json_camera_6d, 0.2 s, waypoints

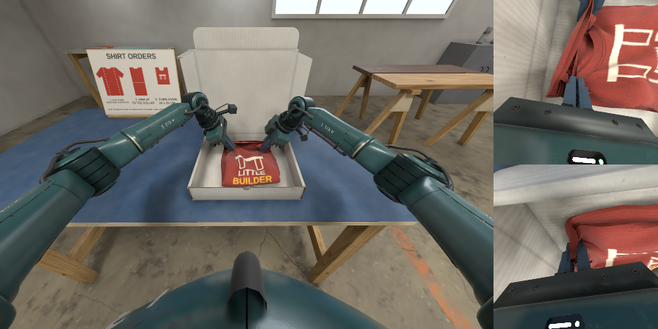R 64 -70 644, -48 48 74, 1 84 -54, 7. L -59 -69 635, 45 53 72, 0 80 -59, 3. Base. Head 0 42. Camera 424, 0 -74 -67
{"right": {"position": [0.064, -0.070, 0.644], "rotation": [0.879, 0.249, 0.406, 0.011, 0.842, -0.539], "gripper": 0.007}, "left": {"position": [-0.059, -0.069, 0.635], "rotation": [0.895, -0.268, -0.357, 0.004, 0.805, -0.594], "gripper": 0.003}, "base": [0.000, 0.000, 0.000], "head": [0.001, 0.733]}

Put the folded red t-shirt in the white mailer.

{"right": {"position": [0.065, -0.071, 0.644], "rotation": [0.881, 0.254, 0.400, 0.002, 0.842, -0.539], "gripper": 0.004}, "left": {"position": [-0.057, -0.070, 0.642], "rotation": [0.893, -0.269, -0.360, 0.005, 0.807, -0.590], "gripper": 0.000}, "base": [0.000, 0.000, 0.000], "head": [0.001, 0.746]}
